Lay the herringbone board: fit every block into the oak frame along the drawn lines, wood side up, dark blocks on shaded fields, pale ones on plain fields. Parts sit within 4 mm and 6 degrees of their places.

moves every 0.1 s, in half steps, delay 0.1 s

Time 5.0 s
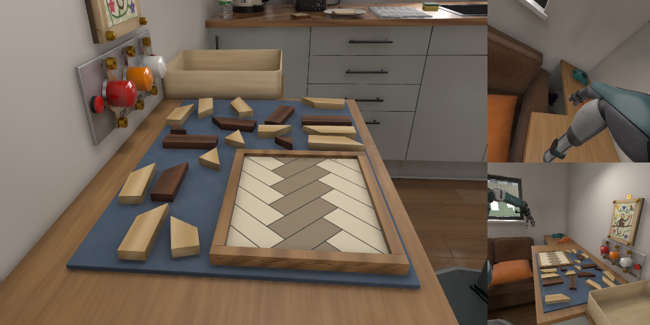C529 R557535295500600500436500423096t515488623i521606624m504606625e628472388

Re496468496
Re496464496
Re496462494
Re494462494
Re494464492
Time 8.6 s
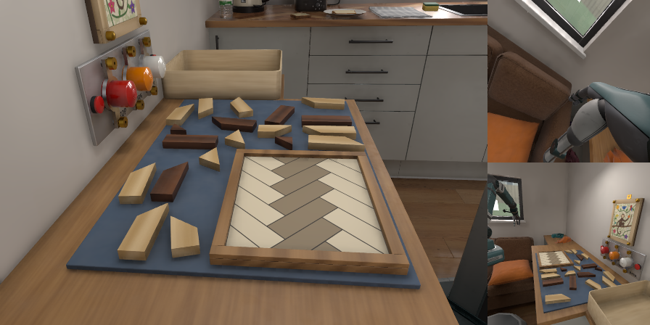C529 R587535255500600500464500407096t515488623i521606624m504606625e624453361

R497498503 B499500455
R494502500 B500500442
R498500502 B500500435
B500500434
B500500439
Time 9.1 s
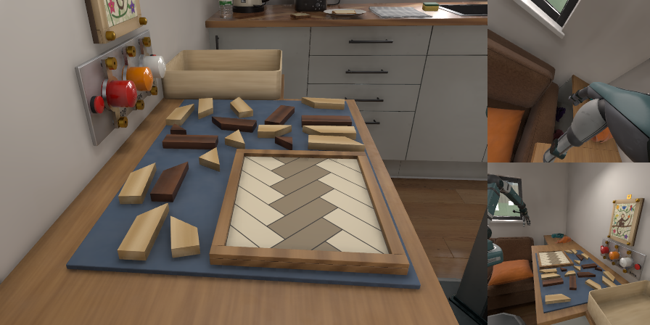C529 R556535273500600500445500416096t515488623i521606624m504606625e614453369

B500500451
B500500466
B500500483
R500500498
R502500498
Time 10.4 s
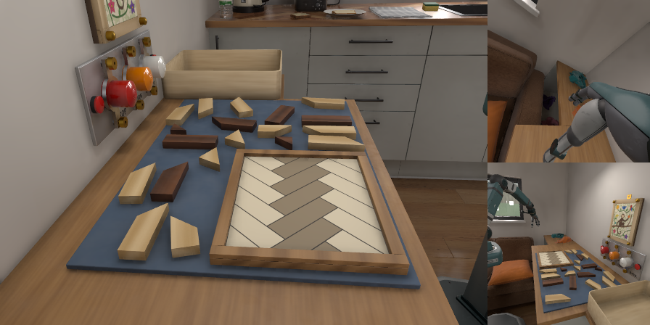C529 R542535284500600500436500423096t515488623i523605624m506606625e610453373

hold
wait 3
R483504515500508498500t500509501i501488501m500491500
R461510532500516494500t500511501i501485501m500488500
R444516550502522490500t500514501i500487500m500488500
R431518563501528488500t500512500i500489500m500488500
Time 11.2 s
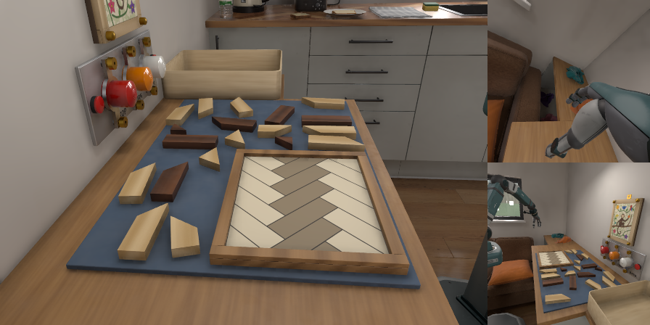C529 R534538291506600500427504432076t515501624i524590625m506594625e607453374

R419520579501534486500t500512500i500488500m500488500
R412526594501538486500t500512500i500488500m500488500
R410526604499542484500t500512500i500488500m500488500
R416526608499542484500t500511500i500495500m501488500
R421526615499542486500t500509500i500495500m501495500
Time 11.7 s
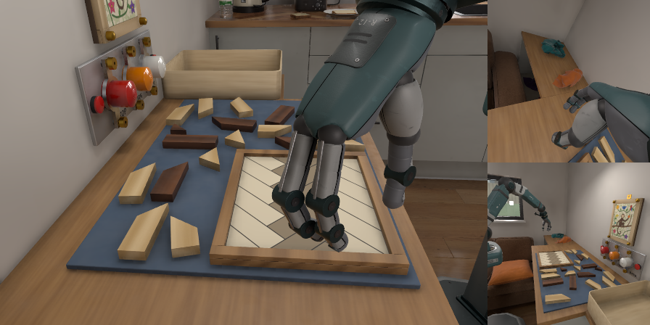C529 R512545316519598495409516462041t515518625i524574625m506575625e597457378

R425526619499542486500t500502500i500497500m500495500
R431526621499542486500t500503500i500497500m500497500
R437526625499542486500t500505499i500497499m500496499
R443526628499542486500t500502500i500499500m500499500
R449524628497542486500
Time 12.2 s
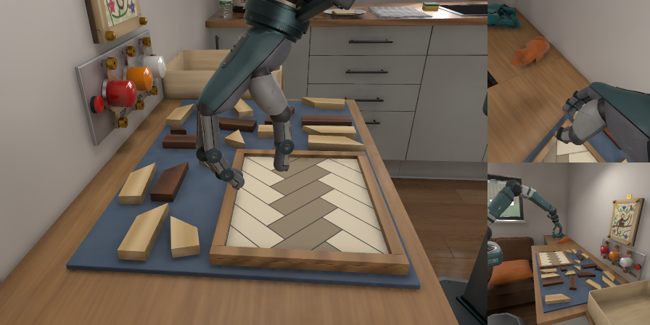C529 R496551348529595484404529500032t515523624i524571625m507571625e587460387

R455526632497542486500
R462524634497542486500
R470526635497544486500
R476526635497544486500
R482526637498544488500
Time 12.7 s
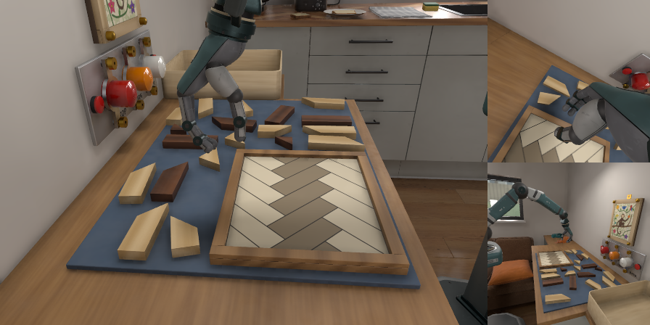C529 R488557379532590471415540533034t515522624i524571625m506572625e579465399

R488524639498544488500
R496524638496544488500
R502524638496544488500
R510526636496544488500
R516524635496544488500
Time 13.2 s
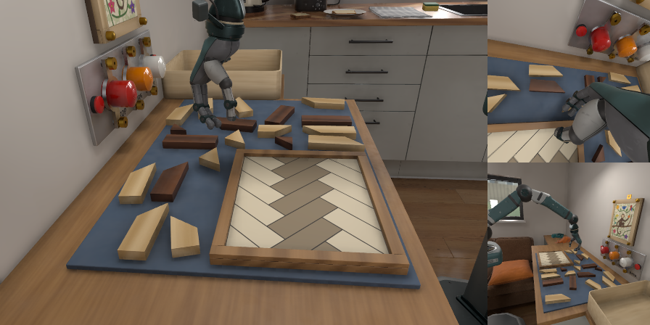C529 R487565418525585454443551564034t515522624i524571625m506572625e574469414

R524524633496544488500
R529524631496542488500
R529522617496538490500
R530520599496534490500
R527514575498526492500
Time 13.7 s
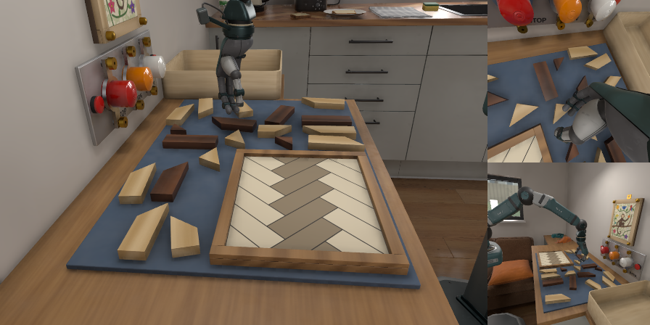C529 R495570448515581443475558577034t515522624i524571625m506572625e574474429

R520510555498520496500
R511504530
R504502510500504498500
hold
hold
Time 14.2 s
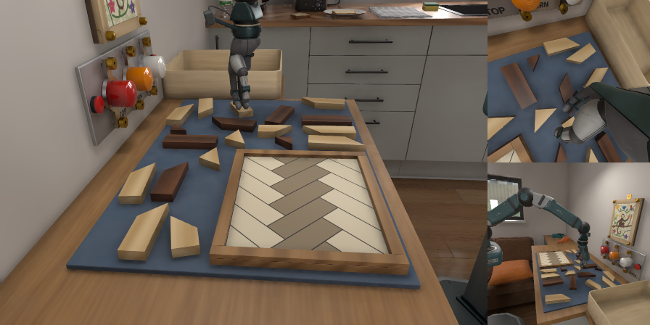C529 R497571454512580442481559578034t515522624i524571625m506572625e574475432

hold
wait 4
R490488502502498504500
R476478505504498510500
R448484510509498524500
R419496515514498537500
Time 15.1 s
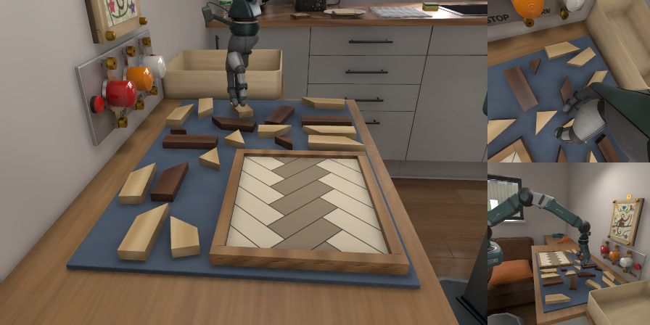C529 R493569455508582444477557579034t515522624i524571625m506572625e574475432

R399512520518498545500
R393524522518498549500
R397536522518498547500
R411542520516498541500
R438542513511498530500
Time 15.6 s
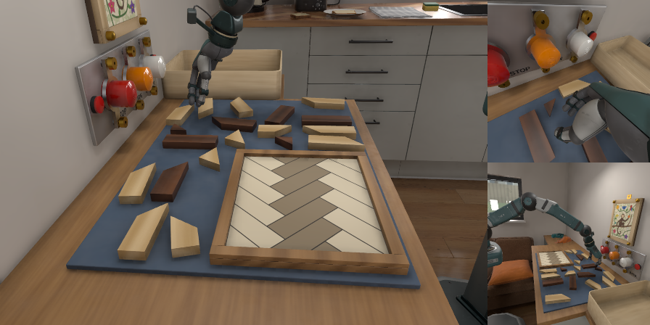C529 R463575461473586457456528585034t515523624i524571625m506572625e568485432

R468536507505500518500
R488522504
hold
hold
hold
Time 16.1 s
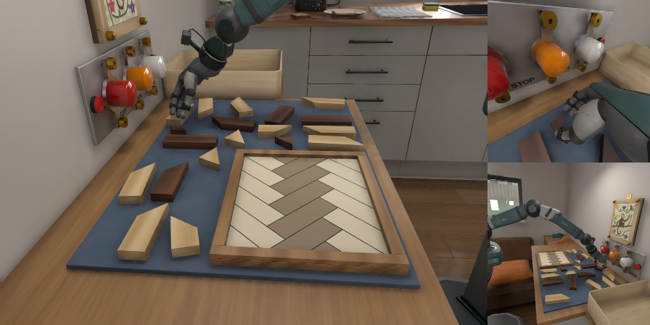C529 R459580462467585460455523586034t515523624i524571625m506572625e566489433

hold
R500500500500500500500
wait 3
R492500496500498500500t500496500i500504500m500503500
R484504491
R475518487500496500500m500503500
R471530487
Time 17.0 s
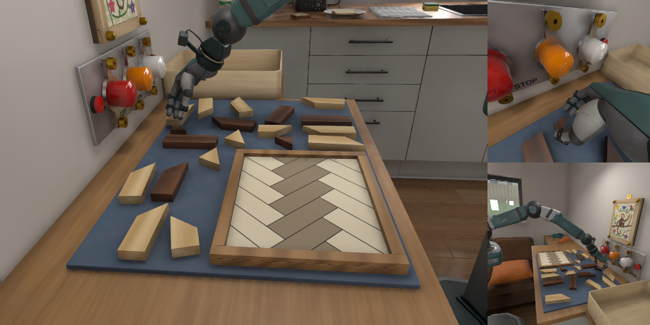C529 R455582460467585459453523585040t515519625i524574625m507574625e564492432

R480532493
R492526496
R508512500
R520504501
R526500503
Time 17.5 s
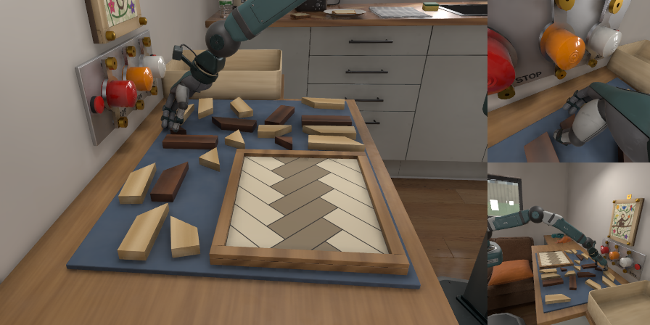C529 R455587459467585459453523585041t515519625i524575625m507575625e562496432

R530500503500502500500
R530500499
R530500495
R524500493
R520498491
